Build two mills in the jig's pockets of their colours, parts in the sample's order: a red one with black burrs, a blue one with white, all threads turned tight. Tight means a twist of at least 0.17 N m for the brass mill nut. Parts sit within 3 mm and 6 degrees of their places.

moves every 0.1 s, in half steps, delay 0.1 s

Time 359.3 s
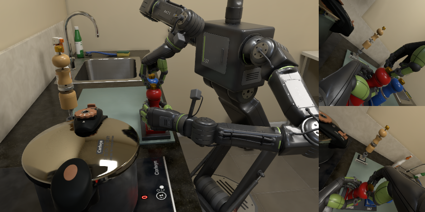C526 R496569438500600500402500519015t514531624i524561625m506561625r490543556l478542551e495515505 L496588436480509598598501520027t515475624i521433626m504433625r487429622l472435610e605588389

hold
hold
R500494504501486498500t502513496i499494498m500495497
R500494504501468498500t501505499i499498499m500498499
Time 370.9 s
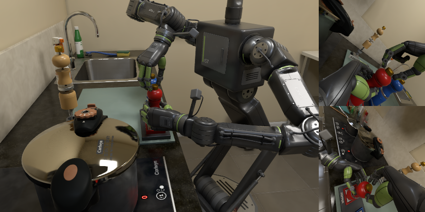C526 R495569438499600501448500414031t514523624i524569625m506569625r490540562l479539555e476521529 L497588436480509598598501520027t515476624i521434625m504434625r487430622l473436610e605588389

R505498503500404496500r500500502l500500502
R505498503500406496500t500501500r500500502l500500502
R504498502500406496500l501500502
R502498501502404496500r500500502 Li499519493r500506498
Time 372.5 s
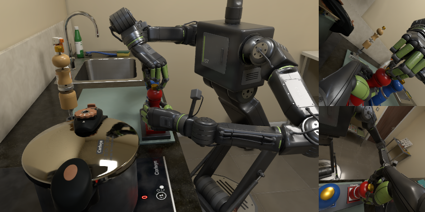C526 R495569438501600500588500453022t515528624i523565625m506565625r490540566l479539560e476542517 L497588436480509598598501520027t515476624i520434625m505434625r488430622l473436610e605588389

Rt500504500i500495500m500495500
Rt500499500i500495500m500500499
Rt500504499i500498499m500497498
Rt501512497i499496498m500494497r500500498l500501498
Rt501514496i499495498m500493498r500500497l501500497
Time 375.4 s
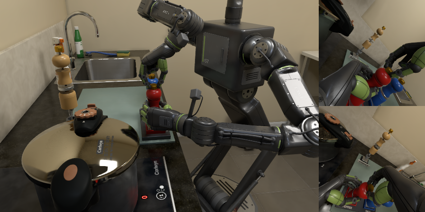C526 R495569438500600500400500508015t514530624i524560625m506560625r490543556l478542550e492516507 L496588436480509598598501520026t516475624i520434625m505434625r487429622l473436609e605588389

R501494503500494500500t503510498i499496499m500496499
R501494503501480498500t499500500i500499500m499500500
R500496504501456498500t499498500i500502500m500502500
R500498504502428496500t499497500i500504500m500505500
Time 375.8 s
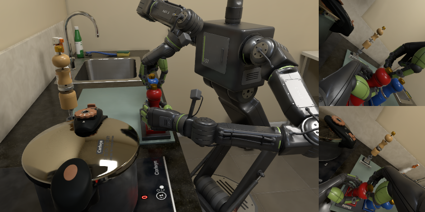C526 R495569438499600500400499492019t514527625i524560625m505561625r490543556l478542550e490516510 L496588436480509598598501520026t516475624i520434625m505434625r487429622l473436609e605588389

R502498505502408496500t500496499i500508500m500509500r500499502l500499501
R503500504502402496500i500507500m500507500r500497503l501498505e445522571
R505502503503402495500t501498499r500498506l500499504
R505500503503402495500t501500500m501501500r500499504l501498504
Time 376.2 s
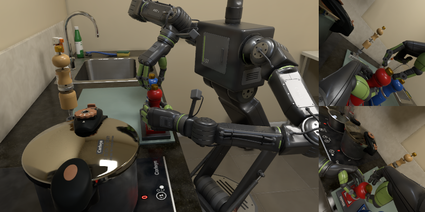C526 R495569438500600501430500429031t514523624i524568625m506569626r490540560l478540554e478520524 L497588436480509598598501520026t515476624i520434625m505434625r487429622l473436609e605588389

R505498503502402496500t501501500r500500503l500499504e461544552
R505500503501404498500r500500502l501499504
R504498502499406497500r500500502
R504498502500408496500r500500502
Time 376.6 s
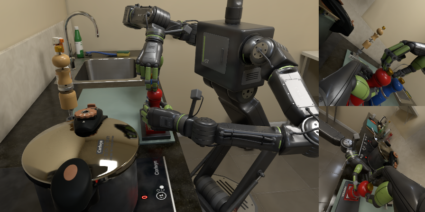C526 R495569438499600501486501401030t515524624i524569625m506569626r490540563l479539558e473527532 L497588436480509598598501520026t515476624i520434625m505434625r487429622l473436609e605588389

R503498504502408496500r500500502l500500501
R503498504501406498500r500500502
R503496504501404498500
R501496503501404498500 Li501518494m499510496r500504499l495502500
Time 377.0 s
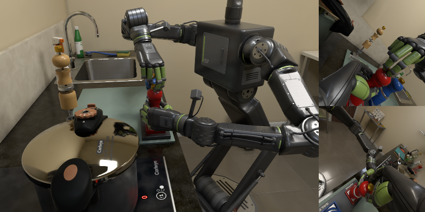C526 R495569438500600501561501421030t515524624i524569625m507569626r490540566l479539560e472542526 L497588436480509598598501519026t515476624i520434625m505434625r487429622l473436609e605588389

R501496503501402498500
R503498504501402498500e548478421
R503498504501418498500e550456429
R500494504499456502500
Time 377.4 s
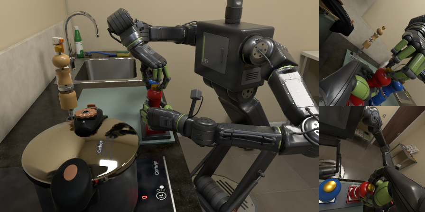C526 R496569438501600500598499478030t515524624i524569625m507569626r490540566l479539560e481539510 L497588436481509598598501519027t515476625i521434625m504434625r487430621l473436609e605588389

R500496504499488502500
hold
hold
Rt500504501i500496501m500494500
Ri500496501
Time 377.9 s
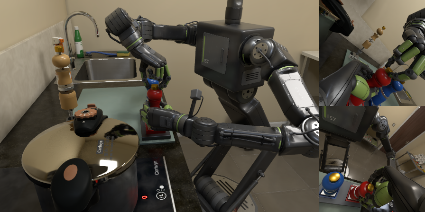C526 R495569438500600500599500484030t515524624i524569625m507569626r490540566l479539560e482538509 L497588436480509598598501520027t515476625i521434625m504434625r487430621l473436609e605588389

Rt500504500i500494500m500494500
Rt500506500i500492500m500494500
Ri500493500m500499500
Rt500501500i500497499m500498499
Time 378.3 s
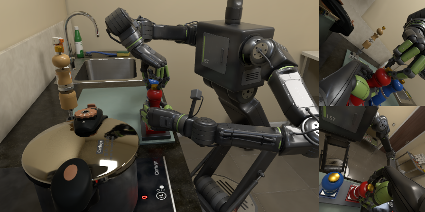C526 R496569438500600500599500483018t515529625i524562627m507563626r490540566l479539560e482538509 L497588436480509598598501520027t515476625i521434625m504434625r487430621l473436609e605588389

Rt501510497i498493497m499493497r500500499l500500499 Lr500503500l494501500
R500500504t502521493i497489496m499488495r500500497l501500497
R500498504500504500500t502523491i497487495m499488494
R500498504500518500500t502524491i498486495m500487494r500500497l501501497e490490515
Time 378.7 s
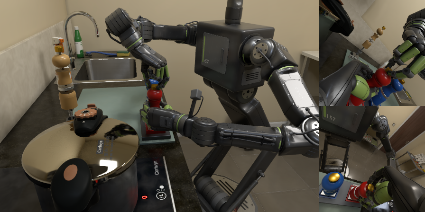C526 R496569438500600500599500483015t515531624i524561626m506562625r490540564l479539558e482538509 L497588436480509598598501520027t515476625i521434625m504434625r487429622l473436609e605588389

R500498504499534502500t503527489i498484494m500485493r500500497l501501497
R500498504498552504500t504530487m499484492
R500500504497554501500i496485494r500500497l500500498
R500498504498532499500t507529487l500500498
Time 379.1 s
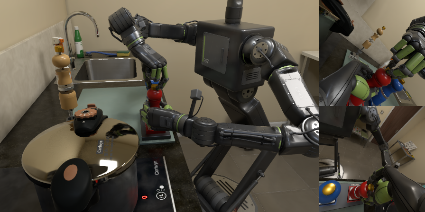C526 R495569438500600500587500451013t512532624i525559625m505562625r490540560l479540554e476537519 L497588436480509598598501520027t515476624i521434625m504434625r487429622l472436609e605588389

Rr500501497l500500498
Lr500504499
hold
Rt508528488r499501499l500501499
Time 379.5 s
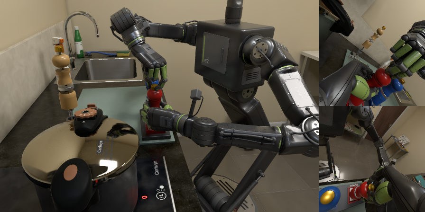C526 R496569438501600500585499448013t512532623i524560625m504562625r490541557l479540552e475537520 L497588436480509598598501520027t515476624i521434625m504434625r487430622l472436609e605588389

hold
R499498502499506502500e501490503
R501498503499518502500i496484494m501484493r500502499l500501499
R501498503499532502500
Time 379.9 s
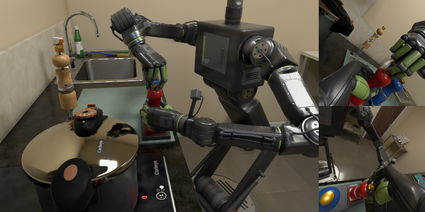C526 R496569438501600500582500443013t514532624i524560625m505561625r490542557l478541551e475536522 L497588436480509598598501520027t515476624i521434625m504434625r487430622l473436609e605588389

R498498504499548502500
R498500504499548502500
R498500504499528502500
hold
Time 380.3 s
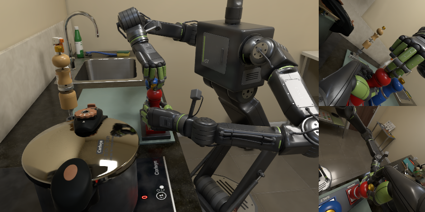C526 R496569438501600500564499423014t513532624i524561626m506562625r490543556l478542551e473533527 L497588436480509598598501520027t515476624i521434625m504434625r487430622l473436609e605588389

R499500502
hold
hold
R498500504499514502500
R498500504499528502500e499480515
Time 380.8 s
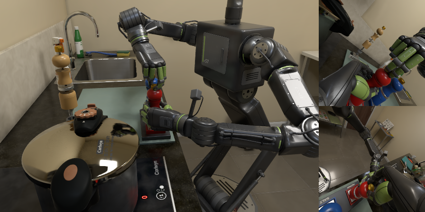C526 R496569438500600499559499420014t513532624i523561626m506561625r490543556l478542551e472533529 L497588436480509598598501520027t515476624i521434625m504434625r487430622l473436609e605588389

R498500504501532503500
R498500504501528503500t509529488i497483493
R498500504500516500500 Lr501504499l493500500
R497500505500506500500
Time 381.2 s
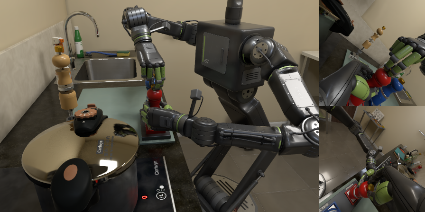C526 R496569438501600500544499410014t512532624i523561626m506561625r490543556l478542551e472529532 L497588436480509598598501520027t515476624i521434625m504434625r487430622l473436609e605588389

hold
hold
R498500504501514503500
R497500505501528503500e506472510
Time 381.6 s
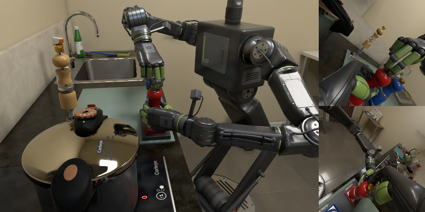C526 R496569438501600500542499409014t513532624i523561626m506561625r490543556l478542551e472529532 L497588436480509598598501520027t515476624i521434625m504434625r487430622l473436609e605588389

R497500505500528500500
R497500505500522500500t510530488i498482493m499485493
R497500505501512503500
hold
